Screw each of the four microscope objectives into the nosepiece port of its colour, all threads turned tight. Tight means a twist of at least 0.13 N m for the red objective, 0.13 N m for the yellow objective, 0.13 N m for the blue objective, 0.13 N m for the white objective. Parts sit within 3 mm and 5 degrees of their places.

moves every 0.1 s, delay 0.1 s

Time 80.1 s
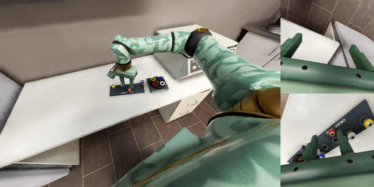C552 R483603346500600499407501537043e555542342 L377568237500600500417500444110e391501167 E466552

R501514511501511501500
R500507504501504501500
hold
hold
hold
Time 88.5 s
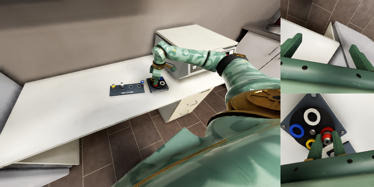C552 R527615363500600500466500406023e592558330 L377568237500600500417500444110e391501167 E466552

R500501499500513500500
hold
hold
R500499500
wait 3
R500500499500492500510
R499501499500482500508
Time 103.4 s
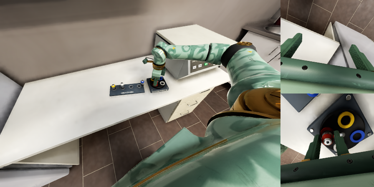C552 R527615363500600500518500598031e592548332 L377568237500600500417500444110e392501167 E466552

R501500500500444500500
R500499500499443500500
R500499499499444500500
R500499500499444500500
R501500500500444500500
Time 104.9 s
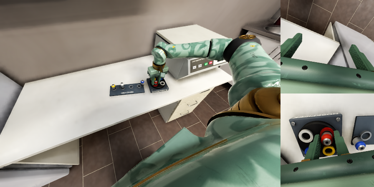C552 R527615363500600500405500468031e591543333 L377568237500600500417500444110e392501167 E466552

R500500500500517500500
R500500500500534500500
R500500500501548500500
R500500500501555500500
R500500500500557500500
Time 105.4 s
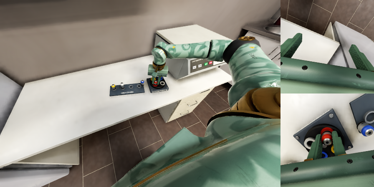C552 R527615363500600500403500524023e591545333 L377568237500600500417500444110e392501167 E466552

R500500500500557500500
R500500500501556500500
R500500499501556500500
R501500499501557500500
R501500499500557500500
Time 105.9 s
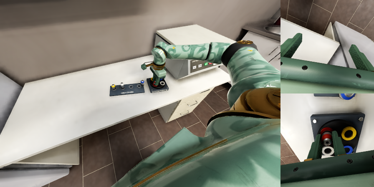C552 R527615363500600500473500596023e592547332 L377568237500600500417500444110e392501167 E466552

R501500499500557500500e500502500
R500500499501556500500
R500500499501557500500
R500500499501556500500
R500500499501557500500
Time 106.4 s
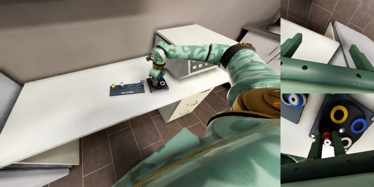C552 R527615363500600500570500571023e592549332 L377568237500600500417500444110e392501167 E466552

R500500499500556500500
R500500498500556500500
R500500498501556500500
R500500498500557500500
R500500498500557500500
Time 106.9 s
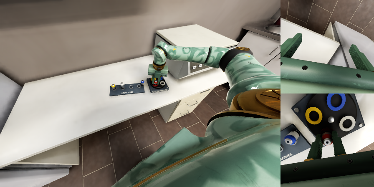C552 R527615363500600501597501476023e592552331 L377568237500600500417500444110e392501167 E466552

R500500498500557500500
R499500498500556500500
R499500499500556500500e499504499
R499500499500556500500
R499500499500556500500
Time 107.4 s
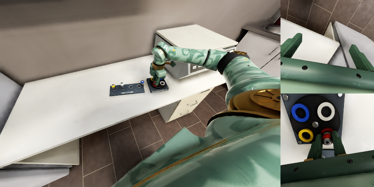C552 R527616363500600500527500404023e592556330 L377568237500600500417500444110e391502167 E466552

R499500499501556500500
R499500499501553500500
R499500499501534500500
hold
R499500499500502500500
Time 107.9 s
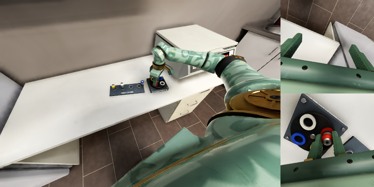C552 R527616363500600500448500415023e591559329 L377568237500600500417500444110e391501167 E466552

hold
R499500499500498500510
R499500499500491500508
R500499500500482501500
R501499500500467501500
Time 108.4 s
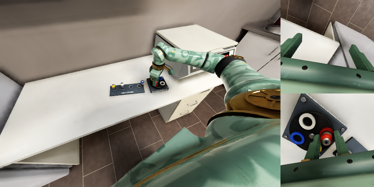C552 R527616363500600500455500411031e591559330 L377568237500600500417500444110e392501167 E466552

R500499500500453500500
R500499500500446500500
R500499500500446500500
R501500499500445500500
R501500500499446500500
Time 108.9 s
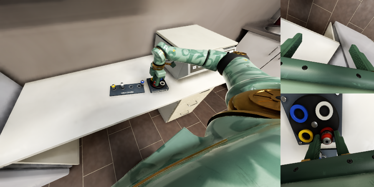C552 R527616363500600500541500409031e592556330 L377568237500600500417500444110e391501167 E466552

R500499500499446500500
R500499500500445500500
R500499499500445500500
R500499500500446500500
R500500500500446500500
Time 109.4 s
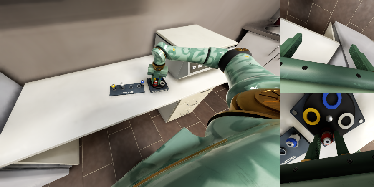C552 R527616363500600500599500486031e592553331 L377568237500600500417500444110e391501167 E466552

R500500499499446500500
R500499499499446500500
R501499500500445500500
R501499500500446500500e499492502
R500500500500446500500
